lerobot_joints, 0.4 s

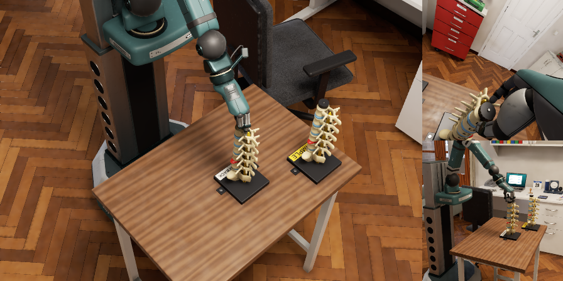R joints 9 13 121 8 14, 570 -59 1031, 5 14 -99, 94 -35 0, 25, tips 15 19 124, 15 74 125, 6 44 71. Torso joints 649. Base. Camera 1252 -777 2183, -47 42 -78, 66 75 0
{"j1.pos": 9.2, "j2.pos": 12.9, "j3.pos": 121.2, "j4.pos": 8.1, "j5.pos": 14.5, "grip.pos": 27, "thumb_x.pos": 14.8, "thumb_y.pos": 18.6, "thumb_z.pos": 124.3, "index_x.pos": 15.1, "index_y.pos": 74.3, "index_z.pos": 125.3, "middle_x.pos": 6.4, "middle_y.pos": 43.8, "middle_z.pos": 70.9, "t1.pos": 649.1, "forward.pos": 0.0, "left.pos": 0.0, "turn_left.pos": 0.0}

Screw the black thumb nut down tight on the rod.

{"j1.pos": 7.3, "j2.pos": 13.2, "j3.pos": 120.1, "j4.pos": 8.5, "j5.pos": -10.8, "grip.pos": 25, "thumb_x.pos": 14.8, "thumb_y.pos": 19.7, "thumb_z.pos": 124.3, "index_x.pos": 15.0, "index_y.pos": 75.0, "index_z.pos": 125.2, "middle_x.pos": 6.4, "middle_y.pos": 43.8, "middle_z.pos": 73.3, "t1.pos": 649.1, "forward.pos": 0.0, "left.pos": 0.0, "turn_left.pos": 0.0}
